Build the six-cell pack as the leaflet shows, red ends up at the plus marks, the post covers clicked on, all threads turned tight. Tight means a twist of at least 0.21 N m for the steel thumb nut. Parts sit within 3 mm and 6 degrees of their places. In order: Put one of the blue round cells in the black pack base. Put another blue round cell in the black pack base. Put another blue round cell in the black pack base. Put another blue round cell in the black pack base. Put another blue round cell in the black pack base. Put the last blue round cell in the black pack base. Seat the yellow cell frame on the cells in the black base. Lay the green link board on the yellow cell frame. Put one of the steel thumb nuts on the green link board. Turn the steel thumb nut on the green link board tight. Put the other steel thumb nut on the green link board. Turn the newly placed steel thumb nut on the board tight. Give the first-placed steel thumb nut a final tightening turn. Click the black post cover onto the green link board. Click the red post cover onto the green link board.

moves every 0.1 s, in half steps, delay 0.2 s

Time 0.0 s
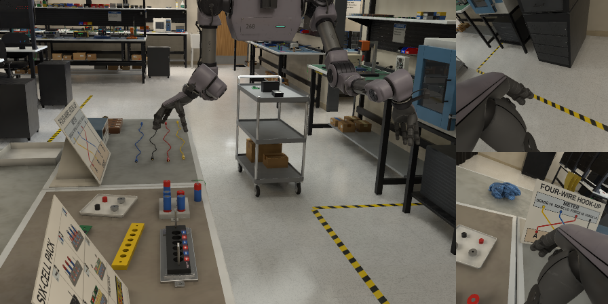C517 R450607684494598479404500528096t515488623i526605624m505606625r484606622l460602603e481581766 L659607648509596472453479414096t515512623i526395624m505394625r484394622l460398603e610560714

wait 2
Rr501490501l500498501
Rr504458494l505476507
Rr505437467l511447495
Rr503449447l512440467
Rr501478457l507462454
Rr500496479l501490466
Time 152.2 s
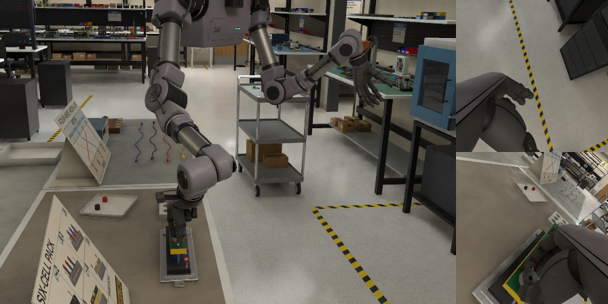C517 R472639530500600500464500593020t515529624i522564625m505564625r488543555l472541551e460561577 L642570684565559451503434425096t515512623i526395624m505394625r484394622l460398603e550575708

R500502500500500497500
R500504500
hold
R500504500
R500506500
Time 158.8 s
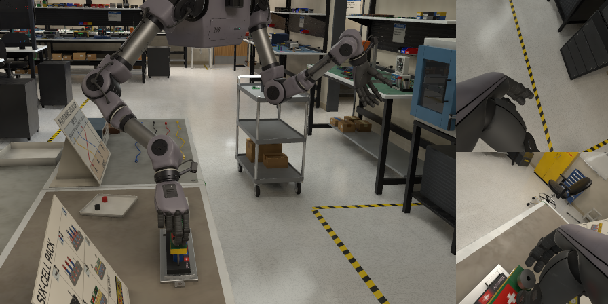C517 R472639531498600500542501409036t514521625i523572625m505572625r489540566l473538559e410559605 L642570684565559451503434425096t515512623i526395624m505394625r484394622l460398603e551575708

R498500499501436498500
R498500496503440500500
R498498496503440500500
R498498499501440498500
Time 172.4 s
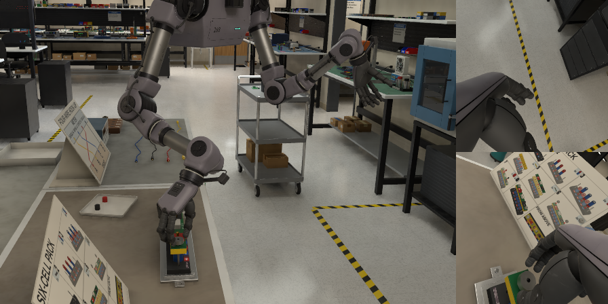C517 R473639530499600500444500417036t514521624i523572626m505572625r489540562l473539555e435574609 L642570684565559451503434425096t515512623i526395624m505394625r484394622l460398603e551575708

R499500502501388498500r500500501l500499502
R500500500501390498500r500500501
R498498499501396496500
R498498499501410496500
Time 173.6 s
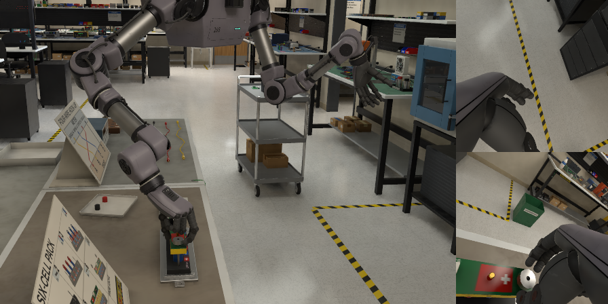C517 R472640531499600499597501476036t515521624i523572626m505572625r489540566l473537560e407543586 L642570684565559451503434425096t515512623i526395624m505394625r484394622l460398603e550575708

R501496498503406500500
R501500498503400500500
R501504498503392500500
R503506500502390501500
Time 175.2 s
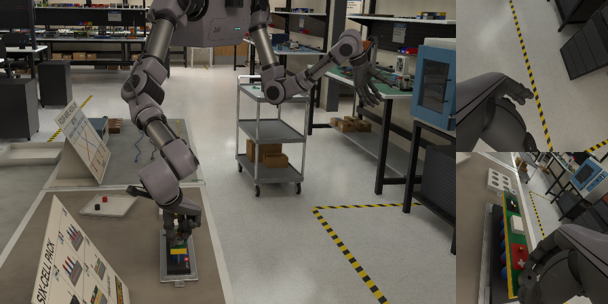C517 R472641530500600500544500590023t515527624i522566626m505565625r489540566l473537560e445556575 L642570684565559451503434425096t515512623i526395624m505394625r484394622l460398603e550575708

R500500500500540500500t501508498i500494498m500495498r500500498l500500498
R500502500498574499500t502515496i499492497m500493497r500500497
R500500500498598499500t502517495i499491497m500493497l500500497
R500500500500610500500t502516495r500500497
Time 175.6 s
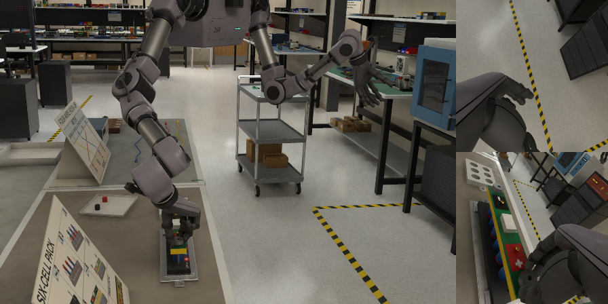C517 R472641530499600500565500576021t515528624i522564626m505564625r489540565l473537559e439555575 L642570684565559451503434425096t515512623i526395624m505394625r484394622l460398603e551575708

R500500500500604500500m500493497r500500497l500500498
R500500500498590499500l500500498
R500500500498580499500r500500497l500500498
R498500499498572499500
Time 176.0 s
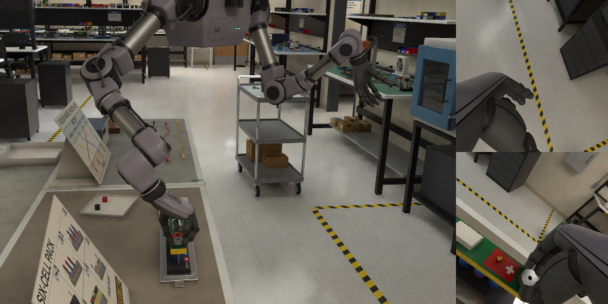C517 R472641531498600501600502510020t515529624i522564625m505564625r489540561l473537556e416547581 L642570684565559451503434425096t515512623i526395624m505394625r484394622l460398603e551575708

R500500500497566498500r500501497l500501498
R500500500497562498500
R501500498498560499500
R501500498497564500500r500501499l500501498
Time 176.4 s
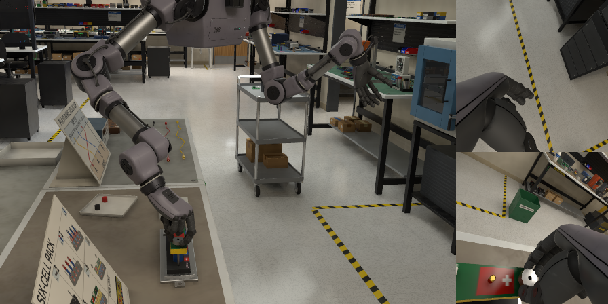C517 R472641531499600501591501458020t515529624i522564625m505564625r488541558l473538553e407545588 L642570684565559451503434425096t515512623i526395624m505394625r484394622l460398603e551575708

R501500498497570500500
R501500498497572500500
R501502498499580502500r500501499l500501499
R501502498499598502500
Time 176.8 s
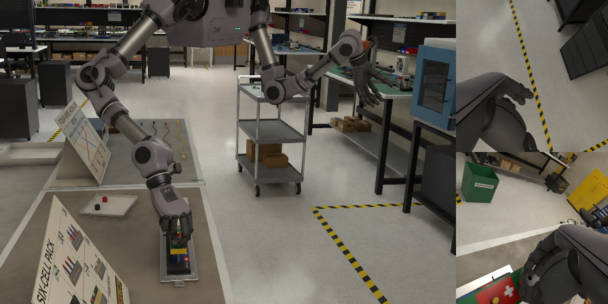C517 R472641531500600501561501421020t515529624i522564625m505564625r488542557l472539551e407553600 L642570684565559451503434425096t515512623i526395624m505394625r484394622l460398603e551575708

R501500498497608500500
R501500498497610500500
R500500497499610502500
R500500497502610501500
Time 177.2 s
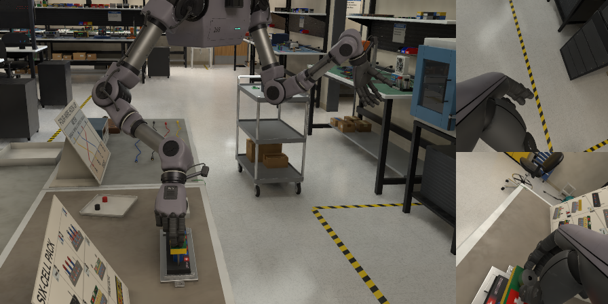C517 R473641531500600500492500400020t514529624i522564625m505564625r488543556l472540551e416565609 L642570684565559452503434425096t515512623i526395624m505394625r484394622l460398603e550575708

R500500497502610501500
R501500498500608503500
R501500498502608504500t504516495
R500500500503608502500
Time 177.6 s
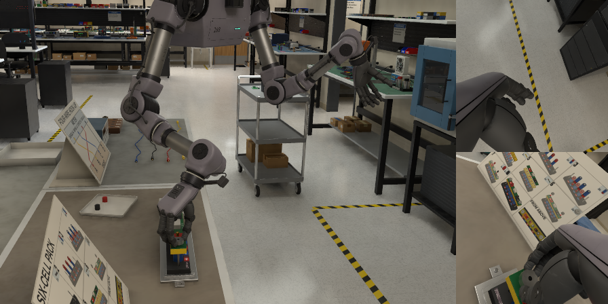C517 R472641530501600499421501439020t514529624i522563625m505564625r488543556l472540551e437574608 L642570684565559452503434425096t515512623i526395624m505394625r484394622l460398603e550575708

R500500500502608501500
R498500499502608501500
R500498500503582500500
R500498500503538500500
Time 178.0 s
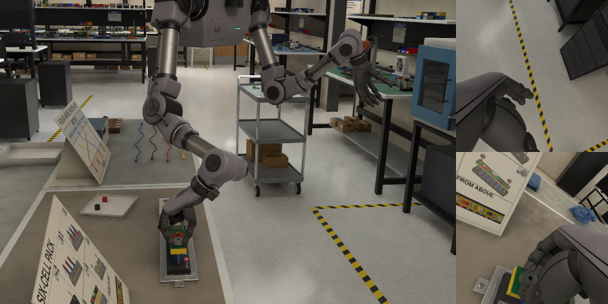C517 R472641530500600499401500515019t515529624i522563625m505564625r488543556l472540551e455573596 L642570684565559452503434425096t515512623i526395624m505394625r484394622l460398603e550575708

hold
Rt502513496i499493498m500494498
Rt501509498i500495499m500496499
R500498500502498501500t501505499i500498499m500498499
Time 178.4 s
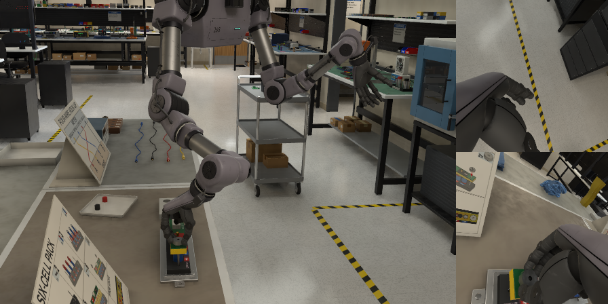C517 R472641530500600500409500541019t516529624i522563625m505564625r488543556l472540551e460570589 L642570684565559451503434425096t515512623i526395624m505394625r484394622l460398603e550575708

R500500500500496500500t500501500i500499500m500499500
R500498500500490500500t500500499i500501500m500501500
R500494500500480500500t500499500
R503494500500454500500i500501500m500501500
R502494501500418500500t500499500i500501500m500502500
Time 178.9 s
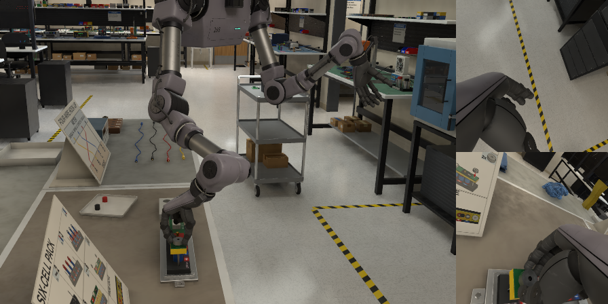C517 R472641530500600500407500537022t516527624i522564625m505565625r488543556l472540551e460570590 L642570684565559451503434425096t515512623i526395624m505394625r484394622l460398603e551575708

R500498503500396500500t500495500i501506500m500506500r500500501l500500501
R500500500500392500500i501507499m500507499r500499505l500499504
R500500500500392500500m500505500r500497506l501497505
R500500500500392497500t499498500i500502500r500498507l501498506
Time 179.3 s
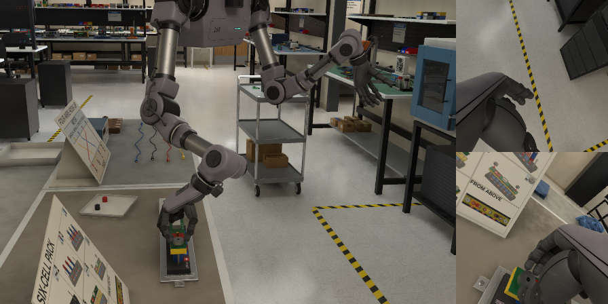C517 R472639530499600500401500483027t516526624i522567626m505568625r488543556l472540551e451574600 L642570684565559451503434425096t515512623i526395624m505394625r484394622l460398603e551575708

R499500502500392497500r500499505l500499505
R499500502498388499500r500500504
R499500502500388497500
R500500500501388498500
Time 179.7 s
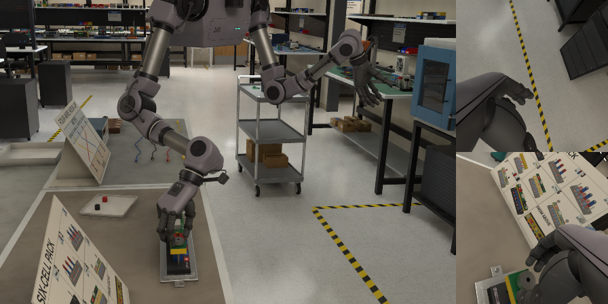C517 R473639530499600501444500417036t515522624i523573625m505573625r489540564l473537558e431573609 L642570684565559451503434425096t515512623i526395624m505394625r484394622l460398603e551575708

R500500500501390498500
R500500500501392496500
R497498500501406496500
R497498498501424496500
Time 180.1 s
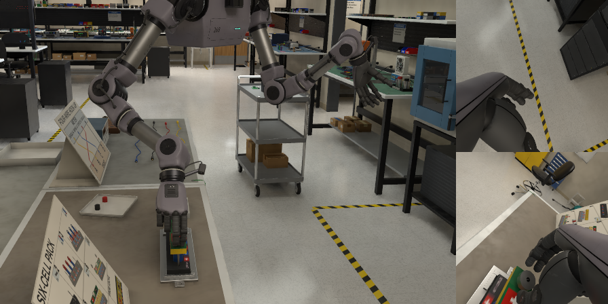C517 R473640531498600500525501403036t515522624i523572625m505573625r489540566l473538559e412561607 L642570684565559451503434425096t515512623i526395624m505394625r484394622l460398603e551575708

R498498496501434498500
R498500496503440500500
R500500497503438500500
R498498499501440498500
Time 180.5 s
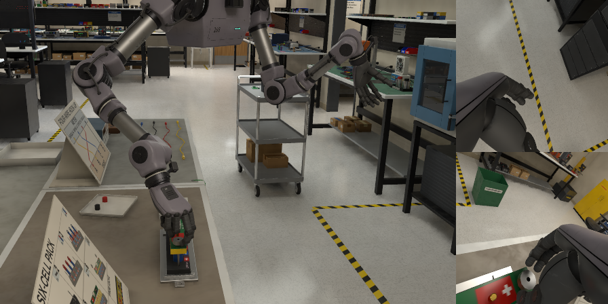C517 R472640531499600499576500435036t515522624i523572625m505573625r489540566l473538559e405550597 L642570684565559451503434425096t515512623i526395624m505394625r484394622l460398603e551575708

R498496499501442498500
R500498497502436501500
R502498497502424501500
R503496500503412500500
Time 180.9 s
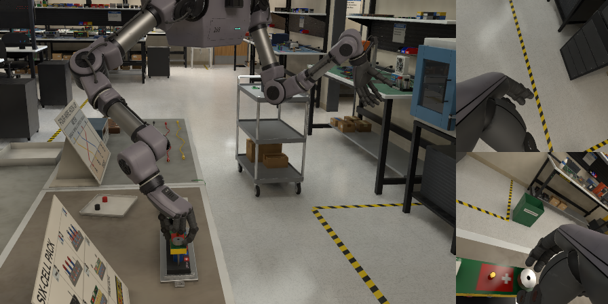C517 R472640531499600499597500476036t515522624i523572625m505573625r489540566l473538559e407542585 L642570684565559452503434425096t515512623i526395624m505394625r484394622l460398603e550575708

R503498500504400498500
R501502498503394500500
R501506498502390501500
R500506500503394502500
